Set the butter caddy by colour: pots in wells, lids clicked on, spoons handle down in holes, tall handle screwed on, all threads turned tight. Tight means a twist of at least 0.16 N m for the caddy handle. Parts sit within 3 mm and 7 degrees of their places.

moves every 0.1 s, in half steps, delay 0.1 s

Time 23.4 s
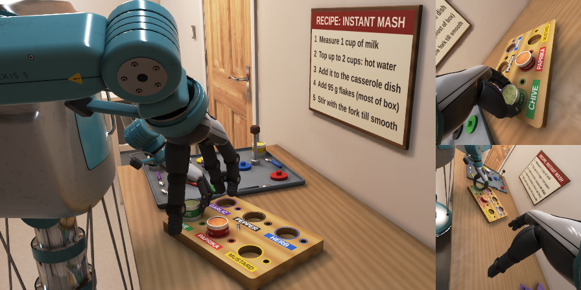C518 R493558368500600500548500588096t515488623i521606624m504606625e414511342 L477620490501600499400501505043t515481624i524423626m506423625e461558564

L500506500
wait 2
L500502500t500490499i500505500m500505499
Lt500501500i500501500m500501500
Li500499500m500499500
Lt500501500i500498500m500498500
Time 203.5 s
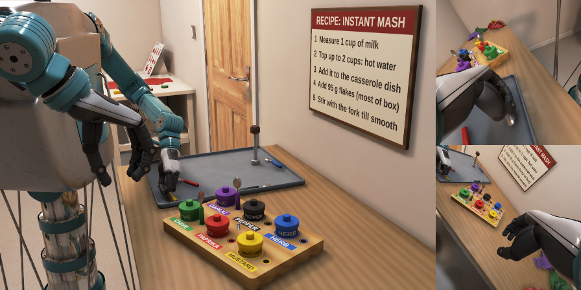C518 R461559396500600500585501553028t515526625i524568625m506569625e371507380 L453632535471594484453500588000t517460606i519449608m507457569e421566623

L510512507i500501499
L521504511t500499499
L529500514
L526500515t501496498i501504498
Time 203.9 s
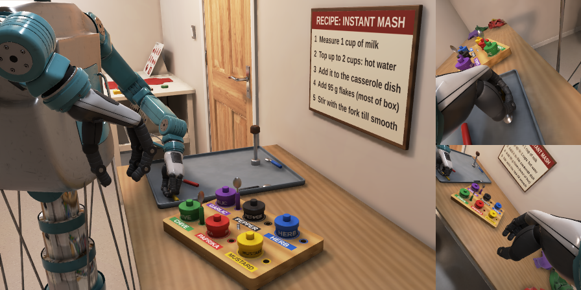C518 R461559396500600500585501553028t515526625i524568625m506569625e371507380 L456633537471594484453500588000t517460606i519449607m507457569e422565622

L515500510t501495498m500500497
L505500503t500497499i500502499
Lm500499498
L500500500
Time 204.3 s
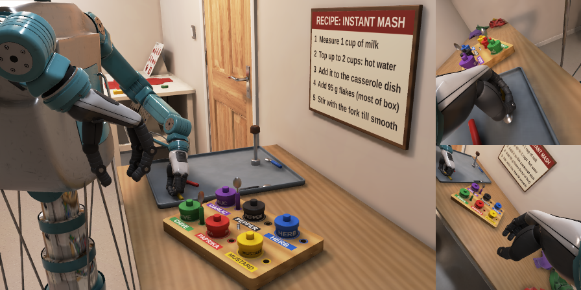C518 R461559396500600500585501553028t515526625i524568625m506569625e371507380 L459633538471594484453500588000t517460606i519449607m507456566e423565622

hold
hold
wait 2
L499502502
hold
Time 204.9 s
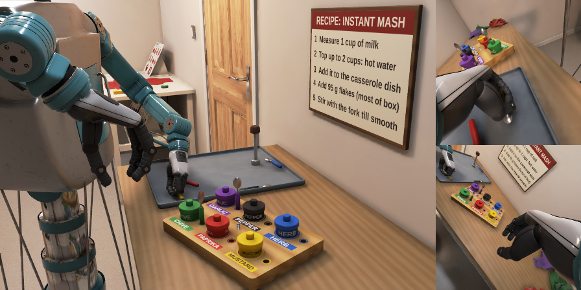C518 R461559396500600500585501553028t515526625i524568625m506569625e371507380 L459633538471594484453500588000t517460606i519449607m507456566e423565622

hold
hold
hold
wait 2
L496466498
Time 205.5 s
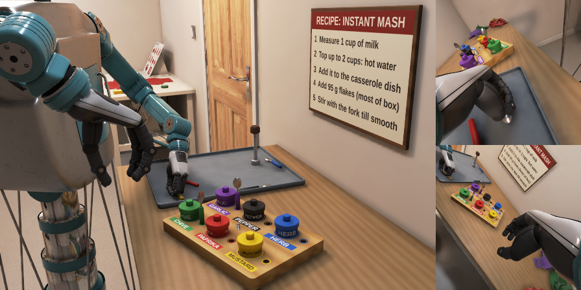C518 R461559396500600500585501553028t515526625i524568625m506569625e371507380 L458634538471594484453500588000t517460606i519449607m507456566e423565622

L495428497
L499400497498500499500t501497499i501503499
L501386498t501496498i501504498m500500499e517456529
L502380501t501495498m500500498
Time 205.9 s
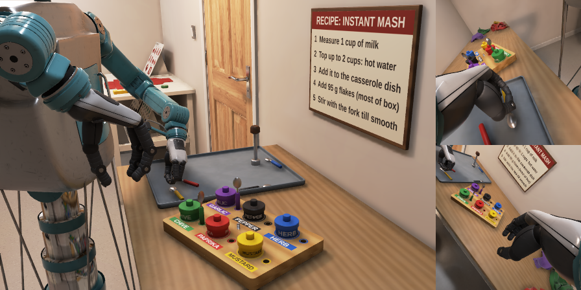C518 R461559396500600500585500553028t515526625i524568625m506569625e371507380 L458618538471594484452501588000t517460606i520449608m507456566e425558628

L502380501i501505497m500499498
L503384499t501494497m500499498
L503390499t500495498i500504498m500499498
L505412498t500498499i499502499m500500499
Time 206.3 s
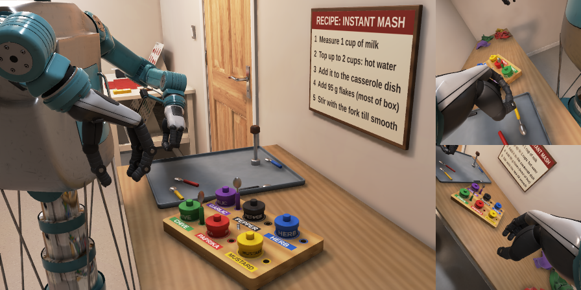C518 R461559396500600500585501553028t515526625i524568625m506569625e371507380 L458592538472594484452501588000t518460606i521449607m507455563e429549632

L507440499t500499499i499501499m500501502
L504468500i500501499m500501504
hold
Lm500500503
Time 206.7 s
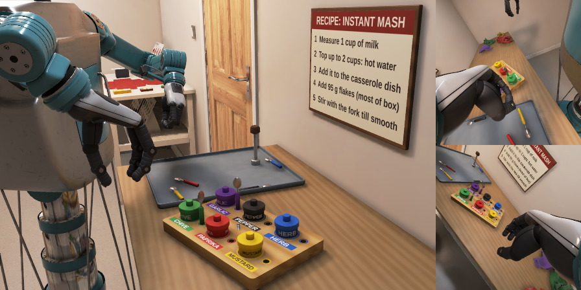C518 R461559396500600500585501553028t515526625i524568625m506569625e371507380 L459581538471594484453501588000t517460606i519449608m507456566e432547632

hold
L501504498501504498500
L507516495505520489500t500500499i500500499m500500502
L513530493510538476500t500502500i500497500
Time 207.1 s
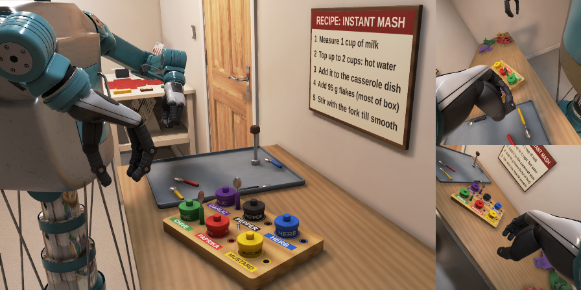C518 R461559396500600500585501553028t515526625i524568625m506569625e371507380 L459582538472595485455501589000t517460606i519448608m507456568e433548631

L511542492511548470500t500504500i499494500m499499504
L505546494509552469500m500500502
L502546496505552467500t500503500i499495500m500500502
L501548498504550466500t501502500i500496500m500500502
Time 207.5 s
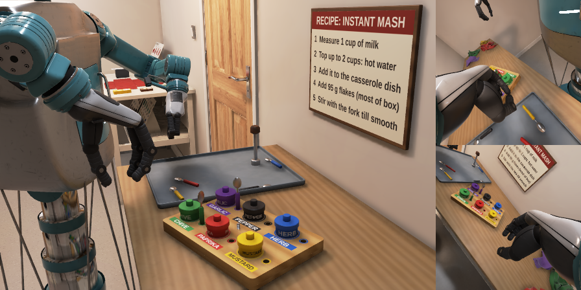C518 R461559396500600499585501553028t515526625i524568625m506569625e371507380 L462592537494600499494501600000t517464606i518442607m506456571e437552626

L498548499499550466500
L499548502497552467500t500502501i499498501
L498548504494552468500i500499501m500501501
L499550502489550468500t500502500i500498500
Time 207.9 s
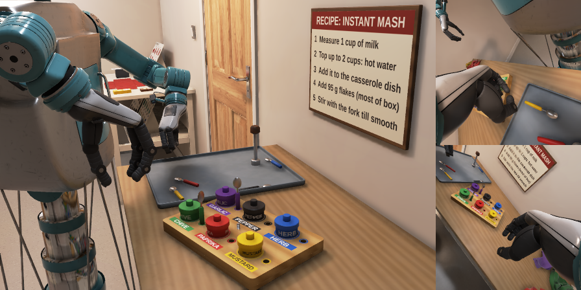C518 R461559396500600500585501553028t515526625i524568625m506569625e371507380 L463602537517598494531500595004t518466607i518439608m506456573e435554626

L498550504486550470500m500501501
L497550505483552471500t500502500i499498500
L500550504480552472500
L500550504480550474500t500502500i500498500
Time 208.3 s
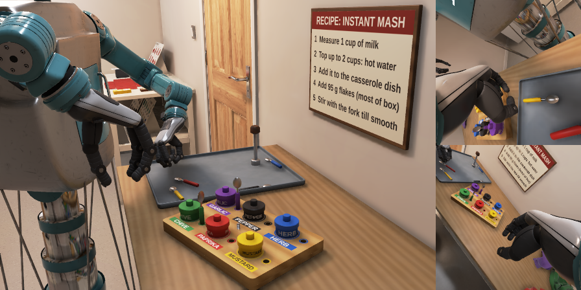C518 R461559396500600500585500553028t515526625i524568625m506569625e371507380 L463613537531591473564501577006t518468606i518437608m506457574e432555627

L500550504477550475500i500498500
L499550506475550478500t500502500i500498500
L502548505479542483500
L503542504484530487500
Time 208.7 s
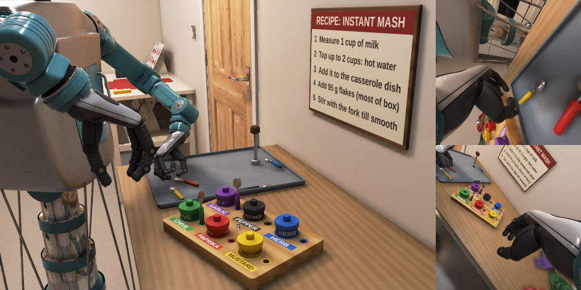C518 R461559396500600500585500553028t515526625i524568625m506569625e371507380 L463622537531581450584501554009t518470606i518435608m506457574e430559624

L502526501490516493500
Li500501500
hold
hold
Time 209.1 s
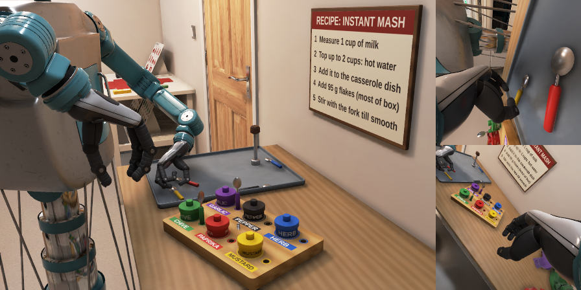C518 R461559396500600500585501553028t515526625i524568625m506569625e371507380 L463626537528576442589501545010t518470606i518435608m506457574e430561622

hold
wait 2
L501520503502506501500
L502536505503510499500
L501534503
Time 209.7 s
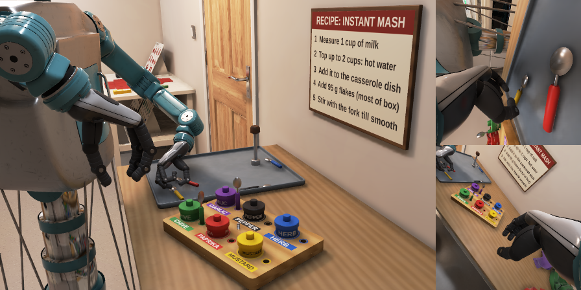C518 R461559396500600499585501553028t515526625i524568625m506569625e371507380 L463629537527577442591500542010t518471606i518435608m506457574e431563620

L500524500
L500512500
L500504500500500500500
Lt500497500i500503500
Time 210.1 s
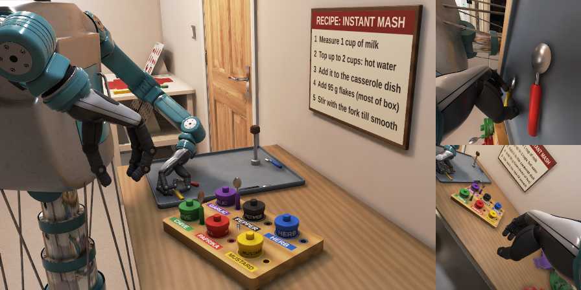C518 R461559396500600500585500553028t515526625i524568625m506569625e371507380 L463633537526577442591500541009t517470606i518436607m506457574e431564619

Lt500495500i500505500
hold
Li500505500
Li500504500
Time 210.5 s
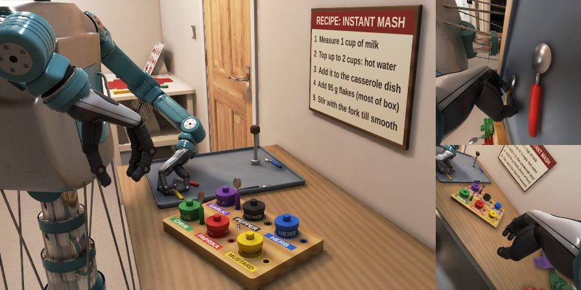C518 R461559396500600500585500553028t515526625i524568625m506569625e371507380 L463633537526577442591500541003t517466606i518440607m506457574e431564619

Lt500499500i500504500
Lt501502500i500501500
Lt501500499i501502499m500500498
Lt501499499m500500497
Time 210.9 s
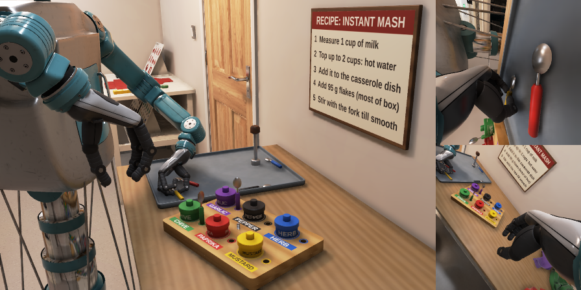C518 R461559396500600500585500553028t515526625i524568625m506569625e371507380 L463633537526577442591500541002t517466606i518442607m506457574e431564619

L501504503t500497499i500503499m500500497
Lm500500497
Lm500500497
Lm500500497
Lm500500497
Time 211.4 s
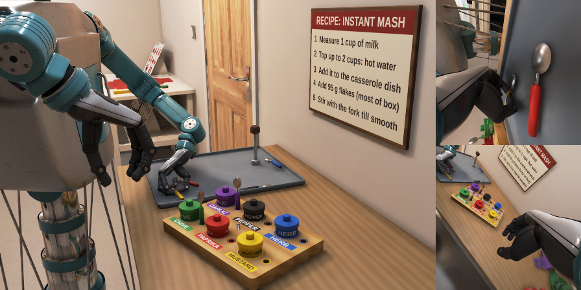C518 R461559396500600500585500553028t515526625i524568625m506569625e371507380 L463633537526577442591500541001t517465606i518442607m506457568e431564619

Lm500500497
L501498503
L497470501
L491438500t501497499i501503499m500499499
L466418501t500498500i500502500e491458545
